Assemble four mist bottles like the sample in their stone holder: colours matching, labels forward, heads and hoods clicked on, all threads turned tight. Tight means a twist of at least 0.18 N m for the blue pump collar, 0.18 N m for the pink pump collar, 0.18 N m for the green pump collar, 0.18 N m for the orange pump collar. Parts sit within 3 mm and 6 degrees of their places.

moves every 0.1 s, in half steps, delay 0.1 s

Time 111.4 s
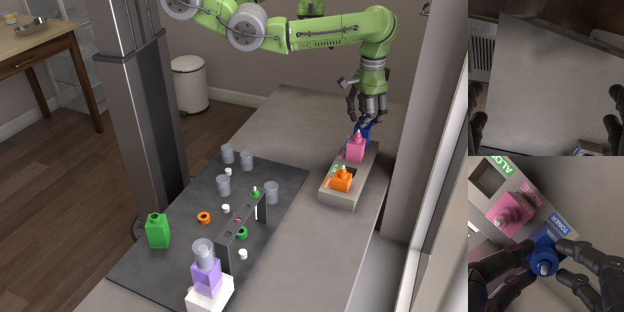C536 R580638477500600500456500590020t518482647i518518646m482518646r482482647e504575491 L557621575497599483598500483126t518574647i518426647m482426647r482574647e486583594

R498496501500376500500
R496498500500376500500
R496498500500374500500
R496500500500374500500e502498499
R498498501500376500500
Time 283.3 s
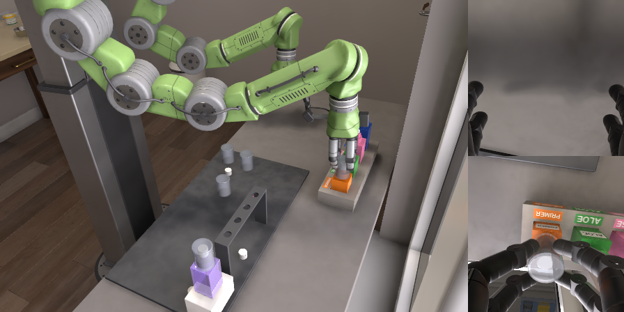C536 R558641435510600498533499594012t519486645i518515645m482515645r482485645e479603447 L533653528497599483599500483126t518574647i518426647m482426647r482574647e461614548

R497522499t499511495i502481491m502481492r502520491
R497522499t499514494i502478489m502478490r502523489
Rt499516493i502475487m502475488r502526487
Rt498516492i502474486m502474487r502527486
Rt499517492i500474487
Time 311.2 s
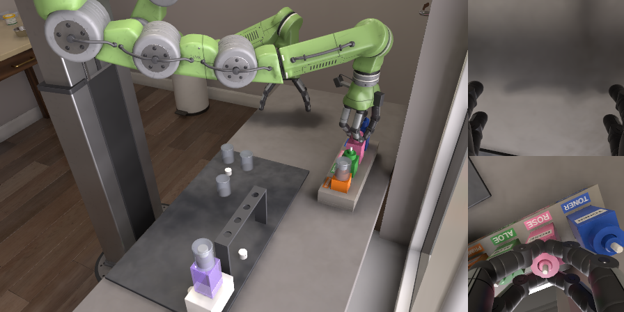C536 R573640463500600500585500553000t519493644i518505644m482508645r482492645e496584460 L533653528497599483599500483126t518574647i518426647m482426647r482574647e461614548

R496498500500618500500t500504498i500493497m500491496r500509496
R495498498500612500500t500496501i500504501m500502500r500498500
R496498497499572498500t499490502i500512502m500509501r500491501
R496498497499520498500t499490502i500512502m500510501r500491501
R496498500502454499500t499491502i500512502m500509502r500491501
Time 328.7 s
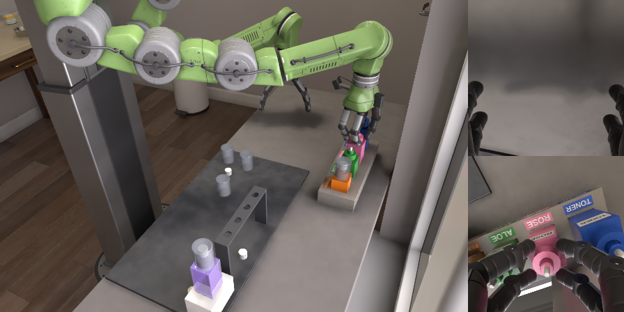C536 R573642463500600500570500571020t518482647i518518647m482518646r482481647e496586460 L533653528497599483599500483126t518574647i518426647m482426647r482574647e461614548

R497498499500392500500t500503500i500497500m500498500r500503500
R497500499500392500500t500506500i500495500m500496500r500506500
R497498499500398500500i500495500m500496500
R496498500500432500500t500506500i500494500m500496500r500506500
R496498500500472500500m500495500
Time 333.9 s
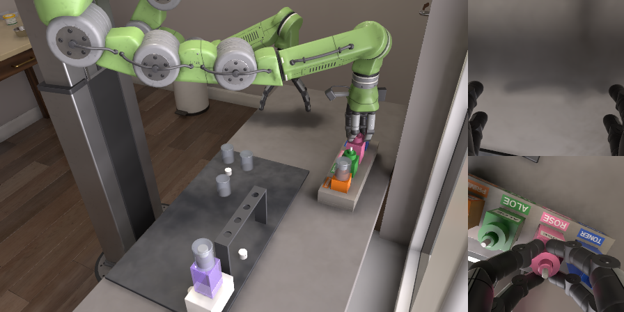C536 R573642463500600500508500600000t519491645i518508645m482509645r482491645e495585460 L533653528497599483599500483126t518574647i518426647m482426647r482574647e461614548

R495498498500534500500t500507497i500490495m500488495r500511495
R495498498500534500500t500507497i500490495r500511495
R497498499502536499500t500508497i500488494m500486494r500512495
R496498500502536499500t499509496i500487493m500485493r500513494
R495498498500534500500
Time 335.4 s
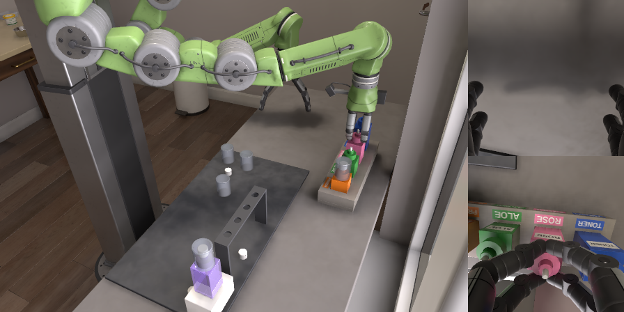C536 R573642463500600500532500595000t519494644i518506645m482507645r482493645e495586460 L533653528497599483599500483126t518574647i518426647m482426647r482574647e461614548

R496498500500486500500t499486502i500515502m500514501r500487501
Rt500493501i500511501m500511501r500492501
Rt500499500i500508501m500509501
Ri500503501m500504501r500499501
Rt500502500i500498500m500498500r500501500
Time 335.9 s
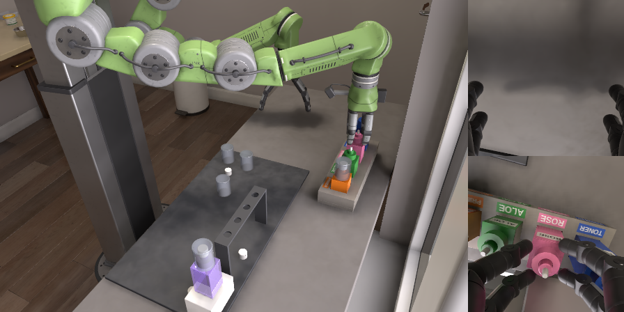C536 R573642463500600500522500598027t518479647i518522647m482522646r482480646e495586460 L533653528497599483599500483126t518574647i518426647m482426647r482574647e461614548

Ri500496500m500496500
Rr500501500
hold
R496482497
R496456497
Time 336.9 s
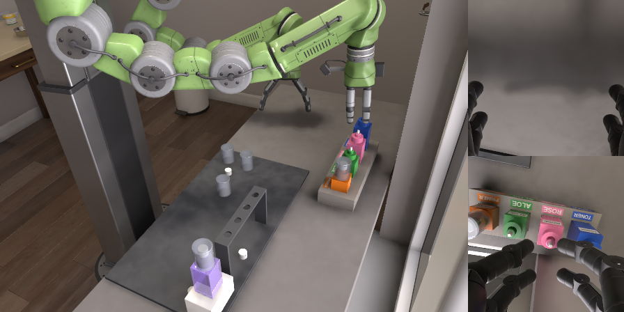C536 R570622461511599496530500595023t518480647i518520647m482519647r482481647e491588460 L533653528497598483599500483126t518574647i518426647m482426647r482574647e461614548

R399432446482536464500m500501500r500499500
R389456440477538464500t500498500i500502500m500502500r500498500
R382476436475540463500m500501500r500499500
R382494436471542465500m500502500r500499500
R383510434468542469500t500499500m500501500r500499500
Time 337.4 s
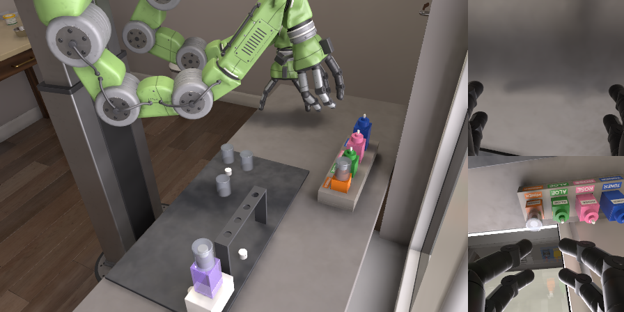C536 R545606447540588473558499581027t518478647i518522647m482522647r482478647e467605460 L532653528497598483599500483126t518574647i518426647m482426647r482574647e461614548

R386524435469540473500
R386538435468538476500
R389548435469534480500
R394558437472530485500
R399568439478522489500
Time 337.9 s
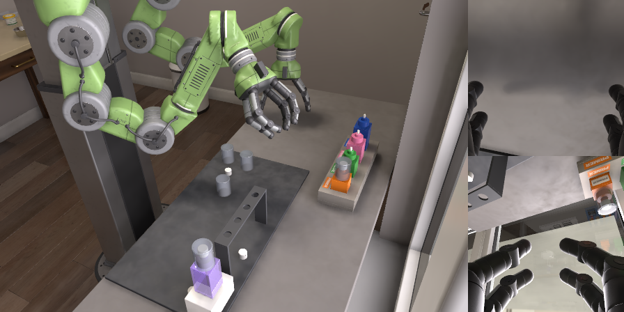C536 R517612429546565439581499559029t518477647i518522647m482522647r482477647e439630460 L533653528497598483599500483126t518574647i518426647m482426647r482574647e461614548

R405578441488512495500
R410586442495506498500
R419594447
R432598454
R446596460
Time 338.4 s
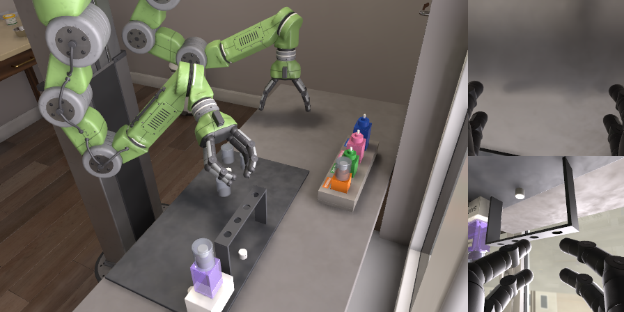C536 R494632414542556429586499551029t518477647i518522647m482522647r482477647e404641456 L532653528497599483599500483126t518574647i518426647m482426647r482574647e461614548

R463584467
R483568471
R502550468
R516536461
R517522467
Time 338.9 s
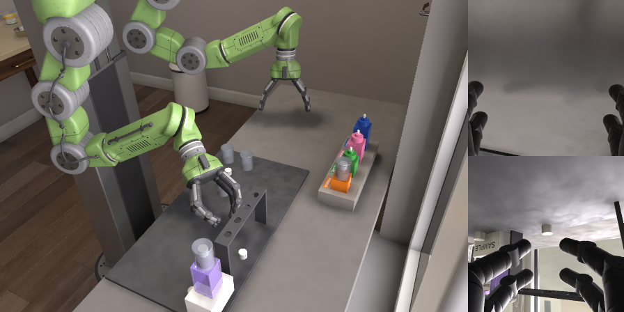C536 R486652404542556428587499550029t518477647i518522647m482522647r482477647e387640460 L532653528497599483599500483126t518574647i518426647m482426647r482574647e461614548

R511508481
hold
hold
hold
R498498501
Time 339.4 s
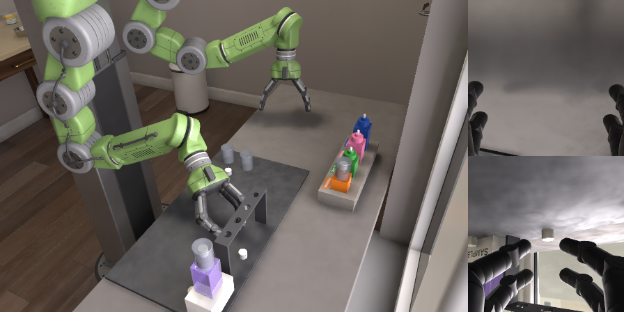C536 R489655400542556428587499550029t518477647i518522647m482522647r482477647e391641462 L532653528497599483599500483126t518574647i518426647m482426647r482574647e461614548

hold
R502500504
hold
hold
hold
R509506487
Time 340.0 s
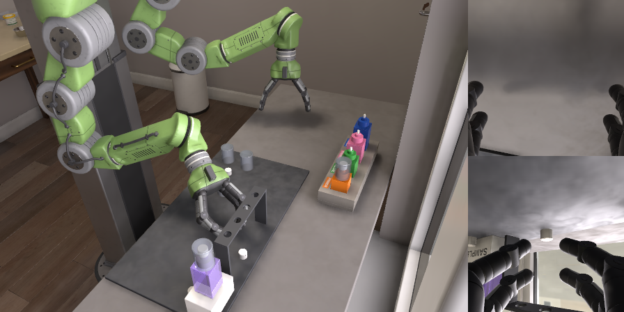C536 R489655400542556428587499550029t518477647i518522647m482522647r482477647e391641462 L532653528497599483599500483126t518574647i518426647m482426647r482574647e461614548

R517514471
R522520460
R524522459499498503500
R519518463
R513512473
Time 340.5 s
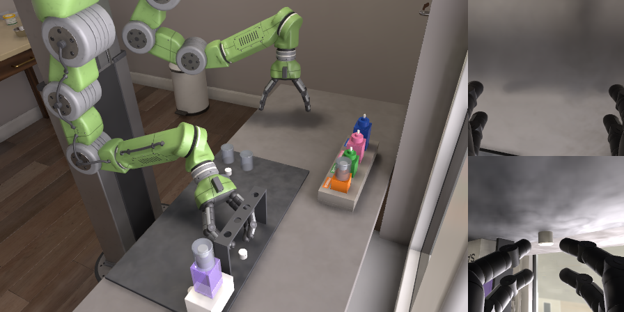C536 R494659393542556429586500550029t518477647i518522647m482522647r482477647e397643462 L532653528497599483599500483126t518574647i518426647m482426647r482574647e461614548

R505506488
hold
hold
Rt500504500i500496500m500497500r500503500
Rt500506500i500494500m500494500r500506500
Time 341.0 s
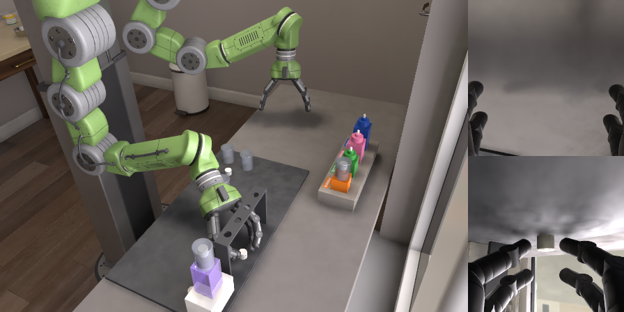C536 R496661390542556429586501551028t518477647i518522647m482522647r482477647e400643462 L532653528497599483599500483126t518574647i518426647m482426647r482574647e461614548

Rt500506500i500494500
Rt500506500i500494500m500494500r500506500
Rt500506500i500494500m500494500r500506500
Rt500501500i500498500m500494500r500506500
Rt500503499i500496498m500498499r500502499
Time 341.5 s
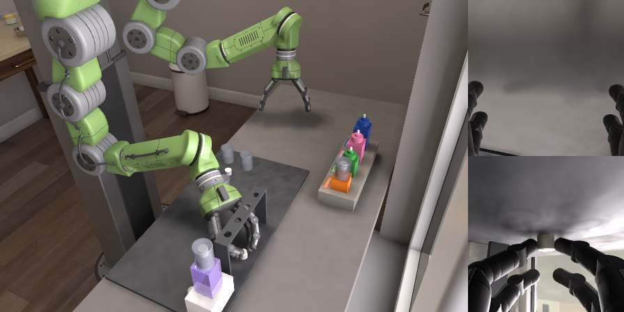C536 R496661390542556429586501551015t518485648i518516648m482514647r482486647e400643462 L532653528497599483599500483126t518574647i518426647m482426647r482574647e461614548

Rt500511495i500484493m500488494r500512494
Rt500519491i500473487m500478488r500522488
Rt500524487i500466481m500473484r500527484
Rt500523488m500478487r500522487
Rt500520490i500470484m500481490r500519490
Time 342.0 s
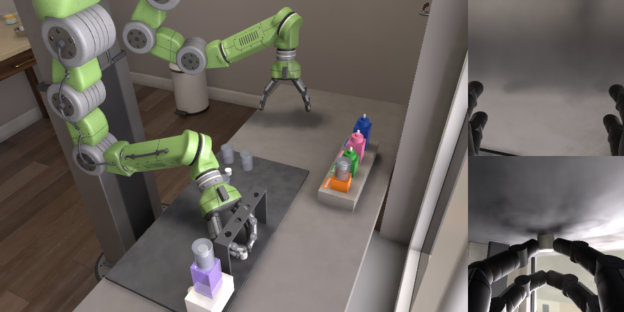C536 R496661390542556429586501551011t518487646i518514647m482505643r482495643e400643462 L532653528497599483599500483126t518574647i518426647m482426647r482574647e461614548

Rt500513495i500479491m500490496r500510496
Rt500510496i500483493m500494498r500506498
hold
hold
R495496507
R489490514
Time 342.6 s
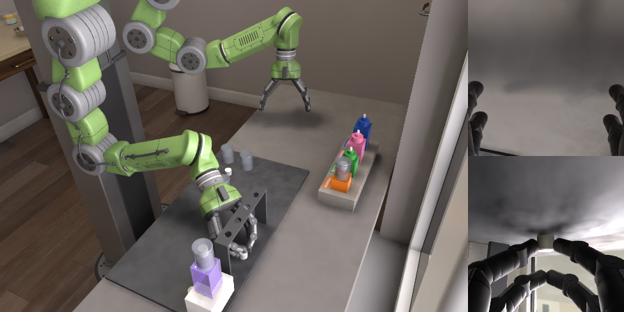C536 R496661390542556429586501551012t518486646i518515647m482506644r482494644e400643462 L532653528497599483599500483126t518574647i518426647m482426647r482574647e461614548

R484484526
R480480531
R485486523
Rt500513495i500480491m500490495r500510495
Rt500512495i500482492m500492496r500508496
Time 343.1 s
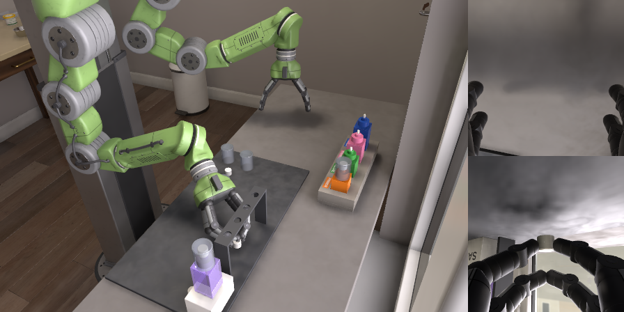C536 R492658395542556429586500551012t518486646i518515647m482506644r482494644e395642462 L532653528497599483599500483126t518574647i518426647m482426647r482574647e461614548

Rt500511496i500483493m500493497r500507497
R498500501
hold
R489492514
R478478536
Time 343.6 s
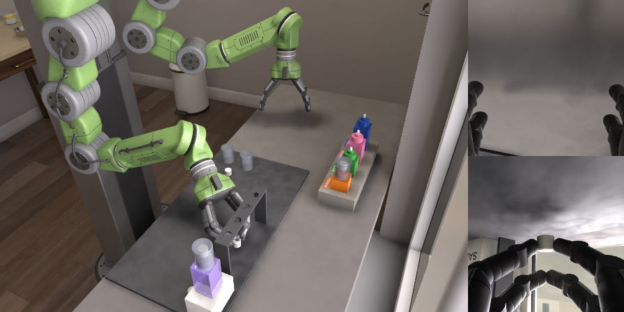C536 R492658395542556429586501551012t518486647i518515647m482506644r482494644e395642462 L532653528497599483599500483126t518574647i518426647m482426647r482574647e461614548

R470470551
R468466552t500514494i500480491m500490495r500510495
R477460539t500516493i500477489m500487493r500513493
R489448519500498500500t500518491i500474487m500484491r500516491
R506432512502494499500t500520491i500471485m500482490r500518490
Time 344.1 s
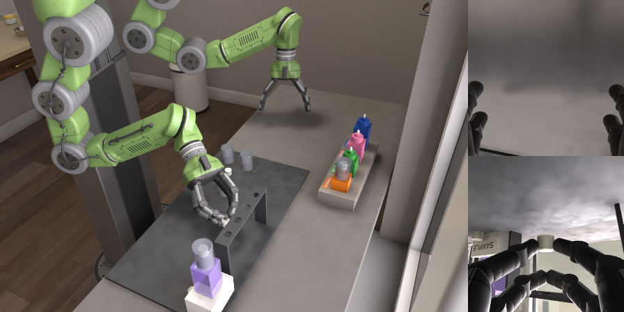C536 R486650406542556429586501551012t518486647i518515647m482506644r482494644e387639460 L532653528497599483599500483126t518574647i518426647m482426647r482574647e461614548

R522416518500492500500t500518491i500473486m500484491r500516491
R547416530500490500500t500515494i500476489m500488494r500512494
R571432542500488500500t500512495i500479491m500491496r500509496
R588452549500486500500t500511496i500482493m500493497r500507497
R594466553500484500500t500511496i500483493m500494497r500506497
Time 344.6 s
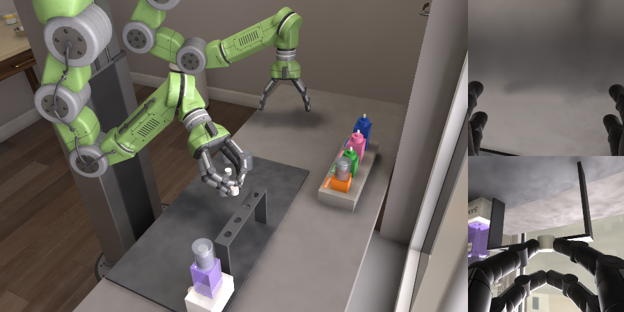C536 R495632412547556432582500557012t518487647i518515647m482505643r482494643e402641457 L532653528497599483599500483126t518574647i518426647m482426647r482574647e461614548

R597476554502484499500
R600482555502484499500t500513494i500479491m500490495r500510495
R601486554502482499500t500516493i500476489m500487494r500513494
R601490552500482500500t500518492i500473487m500484492r500516492
R601494552499482498500t500520491i500470485m500482490r500518490e567478513 Le500502500
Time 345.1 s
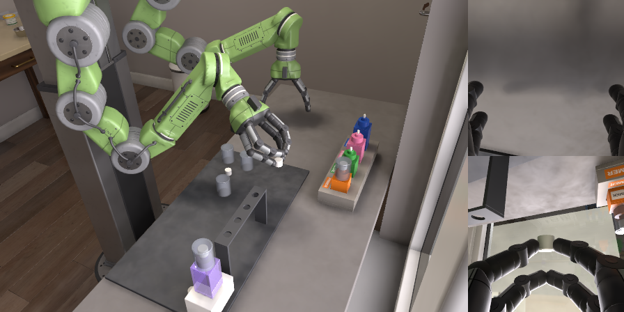C536 R521626427556557439573500568012t518487647i518515647m482506643r482494643e427639458 L532653528497599483599500483126t518574647i518426647m482426647r482574647e461614548

R602496551501482497500t500522489i500468482m500479488r500521488
R602498551501482497500t500522488i500467481m500478487r500522487
R601502549502484499500
R599506549502484499500t500521489i500467482
R595512546502486499500
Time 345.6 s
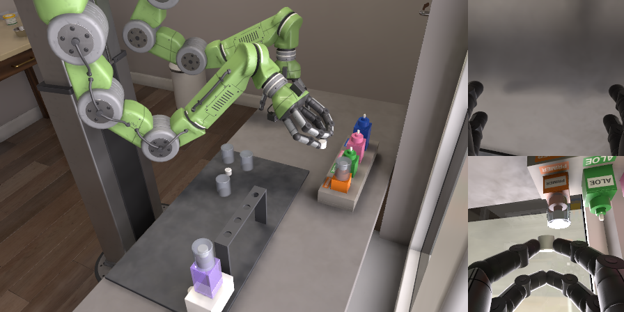C536 R548625440563557447563501577011t518488646i518515647m482505643r482495643e446634462 L533653528497599483599500483126t518574647i518426647m482426647r482574647e461615548

R577522537501488497500
R550536524501492497500
R524536512
R506522504
Rt500519491i500469484m500481490r500519490
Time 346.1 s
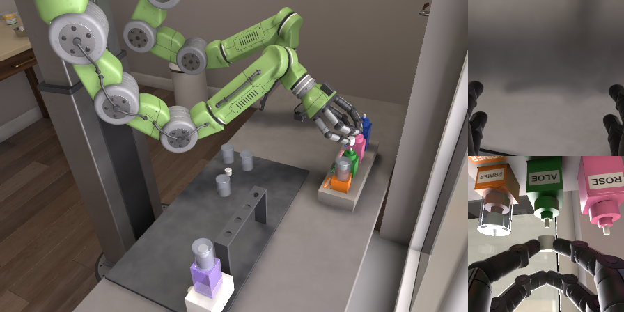C536 R565631449567557453558500582011t518488646i518515647m482505643r482495643e456630465 L533653528497599483599500483126t518574647i518426647m482426647r482574647e461615548

R496502497500498500500t500512495i500478490m500490495r500510495
Rt500509496i500483492m500494497r500506497
Rt500510496i500483493
hold
hold
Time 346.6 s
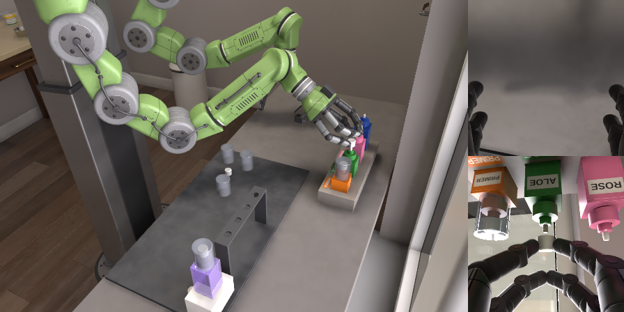C536 R565632449568557453557500582012t518486647i518514647m482506644r482494644e455631465 L533653528497599483599500483126t518574647i518426647m482426647r482574647e461615548

hold
R496498497
hold
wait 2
R500502500
R500506500502500499500
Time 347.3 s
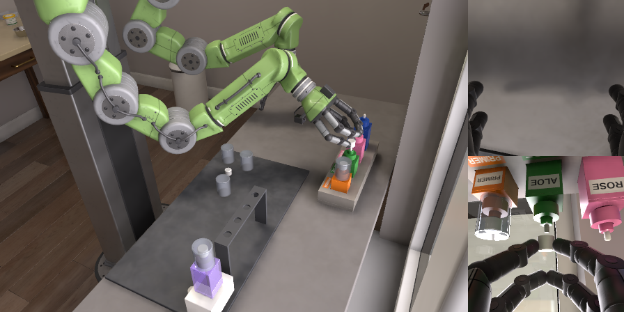C536 R565632449568557453557500582012t518486647i518514647m482506644r482494644e455631464 L533653528497599483599500483126t518574647i518426647m482426647r482574647e461615548

R500508500
R497506499
R497506499
R497508499
R497512499
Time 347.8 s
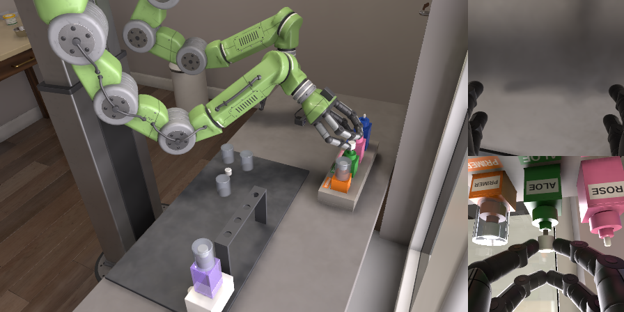C536 R566634449568557454557499582012t518486647i518514647m482506644r482494644e454631464 L532653528497599483599500483126t518574647i518426647m482426647r482574647e461615548

R497516499t500514494i500480491m500490495r500510495
R497520499t500516493i500477489m500487493r500513493
R499524498t501518492i500474488m500484492r500516492
R499522498t501520491i500471485m500482490r500518490
Rt501522489i500469483m500479488r500521488
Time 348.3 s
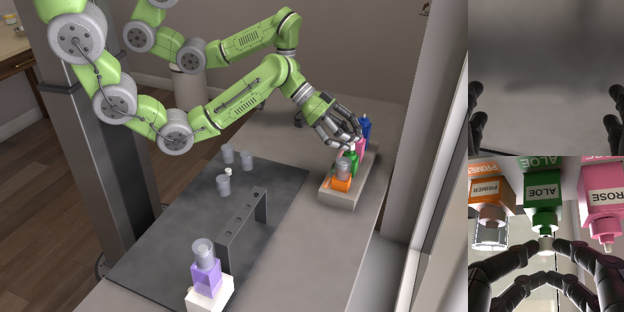C536 R565635449569556454557499582011t518487646i518514647m482505643r482495643e454632464 L532653528497599483599500483126t518574647i518426647m482426647r482574647e461615548

Ri500467482m500478487r500522487
hold
R499510498t501522489
R499502498
R499492498t501517492i500475488m500483491r500517491
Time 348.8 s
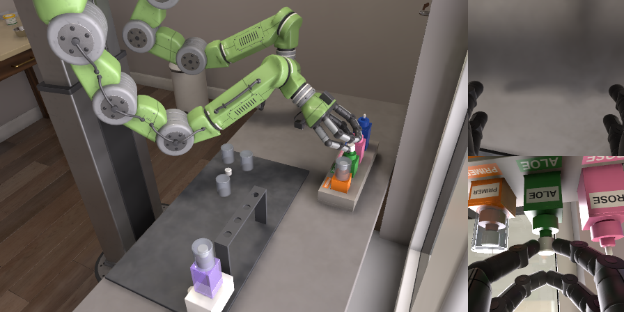C536 R565636449568556454557499582010t518487646i518514646m482505643r482495643e454632464 L532653528497599483599500483126t518574647i518426647m482426647r482574647e461615548

R499492498t500506498i500491497m500494498r500506498
R497494499500498500500t499500500i500501500m500501500r500499500
Rt499499500m500501500r500499500
Rt500498499i500501499m500501499r500499499
Rt500498499i500501499m500502499r500498499
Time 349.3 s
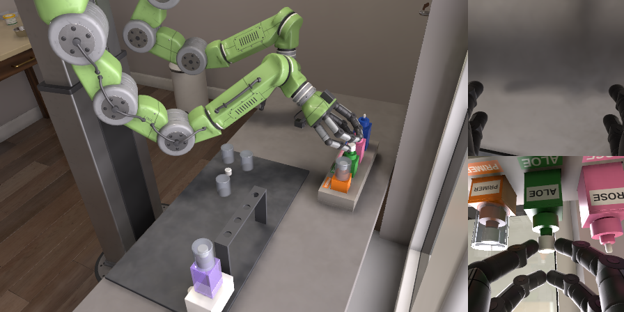C536 R566635449568557454556499583015t518485647i518517647m482507644r482493644e454632464 L533653528497599483599500483126t518574647i518426647m482426647r482574647e461615548

Rt500495500i500505500m500507501r500493501
Rt500494500i500506500m500511502r500489502
Ri500504500m500511502r500490502
Rm500508502r500492502
R494484501 L510506497
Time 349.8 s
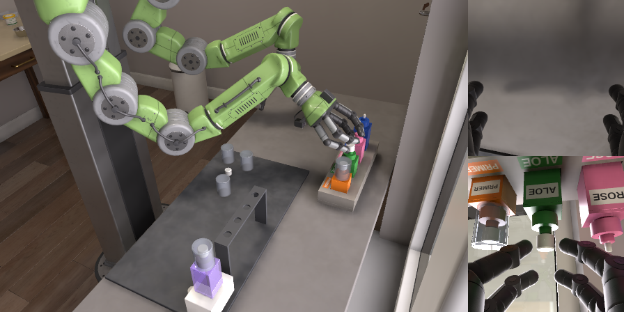C536 R566635449568557454556499583027t518478646i518522647m482518645r482483645e454632464 L533653528497599483599500483126t518574647i518426647m482426647r482574647e461615548

R488462504501500502500m500503501r500497501 L530518494
R469456509505500506500t501500500 L521520494
R444470517509498513500t501499500i500501500m500502500r500498500 L487516496
R418488524513498520500m500502500r500498500 L470508498
R398500529515498526500i500501500
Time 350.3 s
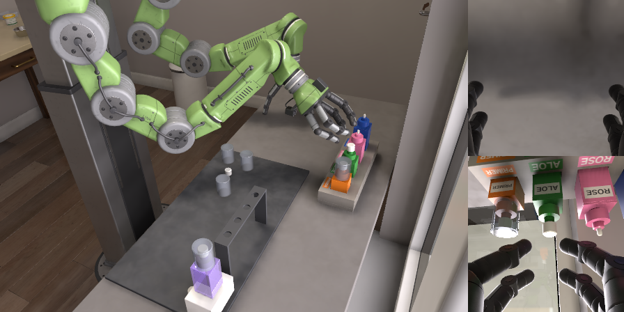C536 R558628451565563458555499584028t519478646i518522647m482522646r482478646e453630464 L534657527497599483599500483126t518574647i518426647m482426647r482574647e463617547

R393510532519498528500t500498500i500502500m500502500r500498500 L493498499
R395518531522498534500t500499500
R399522531523496536500t500498500i500502500m500502500r500498500 L500500500
R402524532521496537500 L500498500500502500500
R399526531521496537500i500501500r500498500
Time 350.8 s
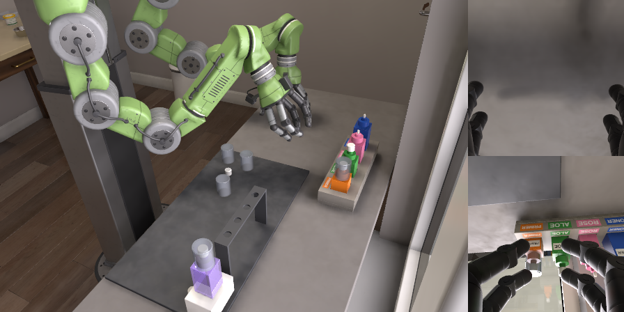C536 R531632460547584472552499585032t519476646i518524647m482524646r482476646e445630464 L533657527497599483599500483126t518574647i518426647m482426647r482574647e461617547

R397530532521498537500i500501500m500501500
R396536530520498535500
R401544530518496531500
R418550524514496527500
R443554516510498520500
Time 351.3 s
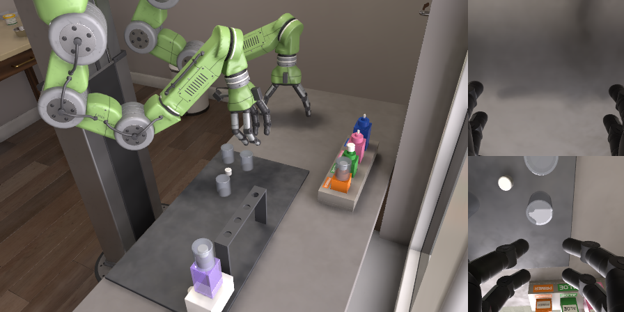C536 R505641468523597488550499587034t519475646i518525647m482525646r482474646e429623460 L533657527497598483598500482126t518574647i518426647m482426647r482574647e461617547

R466542508506500512500
hold
R496504500
hold
hold
R498500501
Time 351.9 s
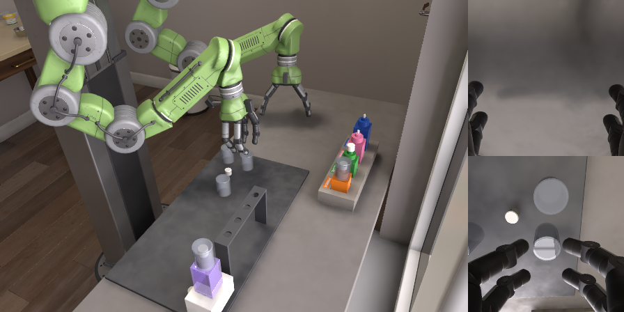C536 R499648470515598491549500587034t519475646i518525647m482525646r482474646e424624459 L533657527497599483598500482126t518574647i518426647m482426647r482574647e462617547

R498500501 L497500499
L496500497
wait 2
R497500499
R498512501
R500524500e496512497
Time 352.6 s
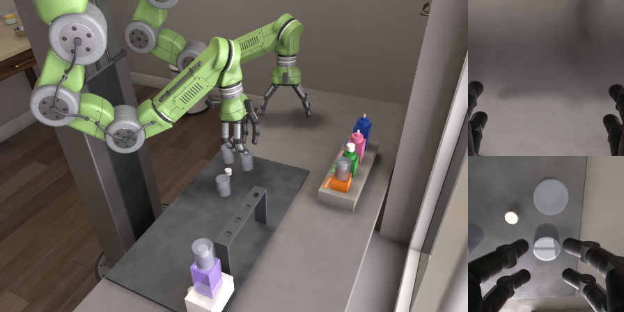C536 R499648470515598491549500587034t519475646i518525647m482525646r482474646e424624459 L533657527497599483598500482126t518574647i518426647m482426647r482574647e461617547

R502532499500498500500e492510497
R501534497e487506497
R499528498
R499520498
R500510500
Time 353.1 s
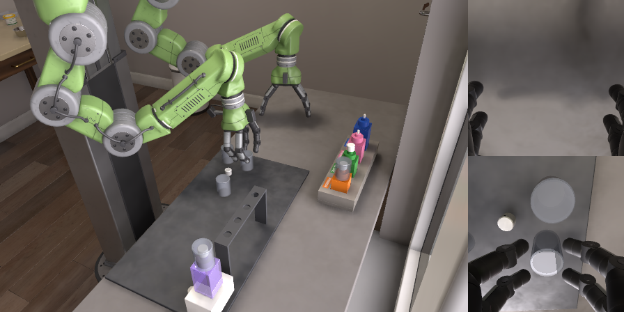C536 R499656469515599492549500587034t519475646i518525647m482525646r482474646e422627458 L533657527497599483598500482126t518574647i518426647m482426647r482574647e461617547

hold
hold
Rt500502500i500497500m500498500r500502500
Rt500508500i500491500m500492500r500508500
Rt500511500i500488500m500488500r500511500
Rt500511500i500488500m500488500r500512500
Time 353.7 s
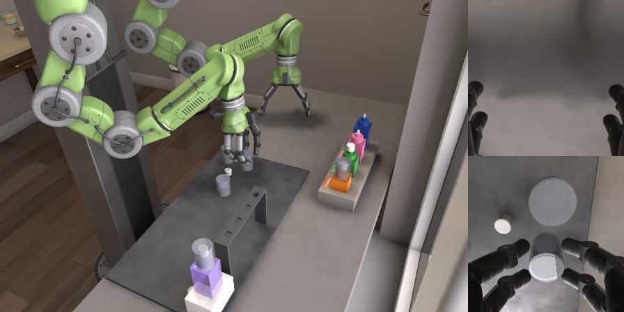C536 R499657469515598492549500587029t519478646i518523647m482523646r482476646e422628458 L533657527497599483598500482126t518574647i518426647m482426647r482574647e461617547

Rt500504500i500494500m500495500r500505500
Rt500503498i500493497m500494497r500506497
Rt500512494i500481490m500481491r500518491
Rt500520490i500471484m500471485r500529485
Rt499521489i500470483m500470484r500531484
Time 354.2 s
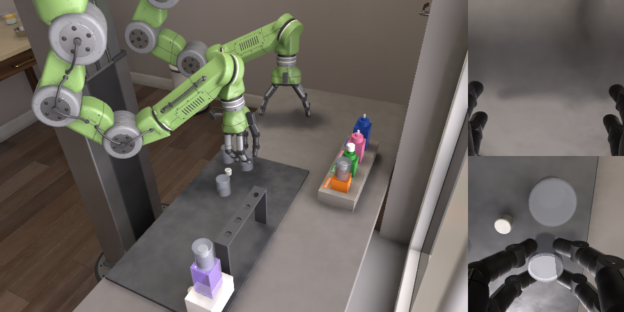C536 R499657469515598492549500587014t519485646i518514646m482516646r482483646e422628458 L533657527497599483598500482126t518574647i518426647m482426647r482574647e461617547

Rt499520490i500471484r500530485
hold
hold
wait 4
R500478500
R509458500
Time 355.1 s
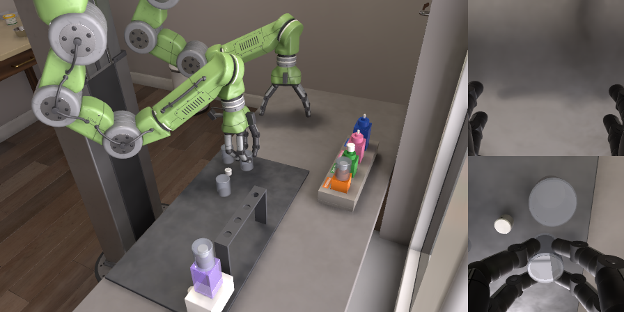C536 R499657469515598492549500587010t520487645i518514646m482514645r482485645e422628458 L533657527497599483598500482126t518574647i518426647m482426647r482574647e461617547

R531448495500498500500
R555448490499496498500
R578452485499494498500
R588454482499494498500
R593456480498494496500
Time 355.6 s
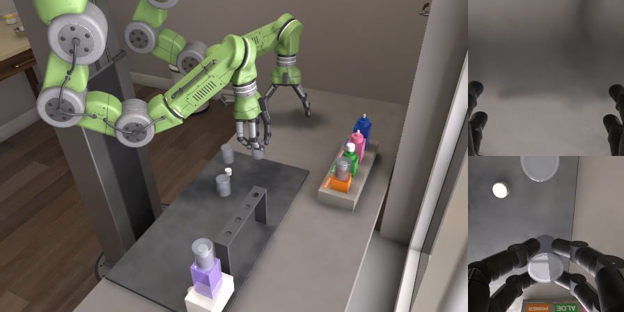C536 R510646468516598492546500589010t520487645i518514646m482514645r482485645e433620460 L533657527497599483598500482126t518574647i518426647m482426647r482574647e461617547

R592458478498492496500
R591460476500492496500 L497498499
R592458473499492494500
R592458473499492494500
R591458472499492494500
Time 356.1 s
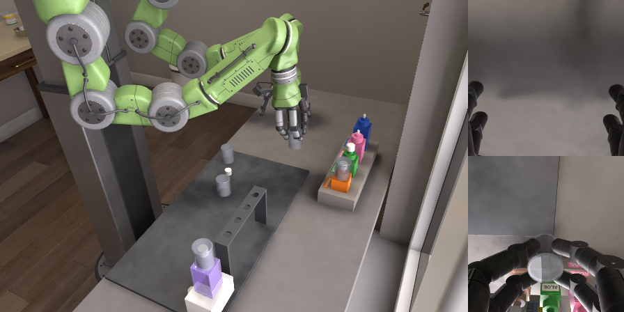C536 R534636462518598492541500591010t520487645i518514646m482514645r482485645e456610460 L533657527497599483598500482126t518574647i518426647m482426647r482574647e461617547

R589458468498492496500
R587458463498494496500
R576464464499494494500
R561474465
R540496473500496496500
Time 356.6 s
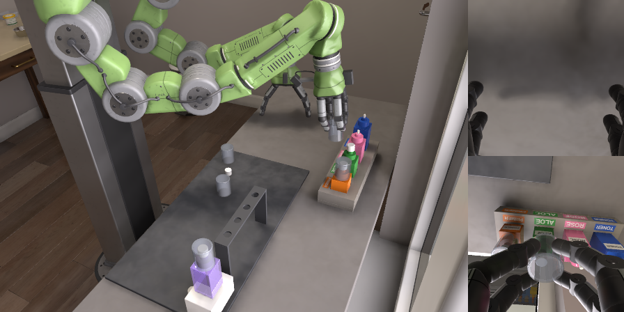C536 R557626454520598492535501594010t520487645i518514646m482514645r482485645e476598458 L533657527497599483598500482126t518574647i518426647m482426647r482574647e461617547

R521512480
R506516490
hold
R497500499
hold
